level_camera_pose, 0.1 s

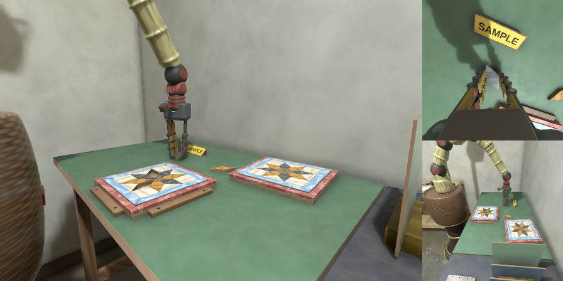R -124 206 811, 0 100 0, 92 0 -39, 31. Camera 1059, 0 20 98, 100 0 0
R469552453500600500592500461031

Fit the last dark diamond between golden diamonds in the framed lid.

R469546450500600500592500460027
